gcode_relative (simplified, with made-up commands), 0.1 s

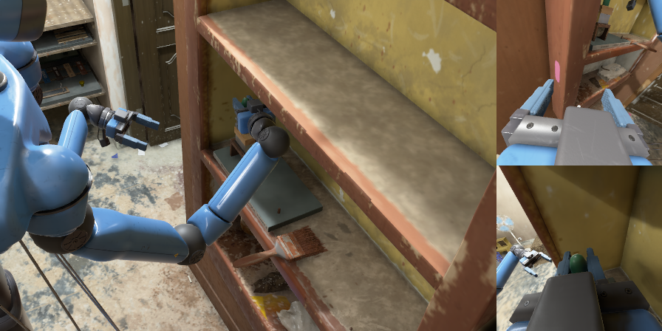R 617 101 1376, 14 97 -18, 99 -14 0, 29. L 416 326 1163, 72 -65 -24, -67 -75 0, 94. Base. Camera 54 -920 2235, 37 63 -68, 88 -47 4

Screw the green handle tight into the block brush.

T1 G91 G1 X3.2 Y-1.6 Z0.0 A-0.1 B0.0 C-8.1 S0.0
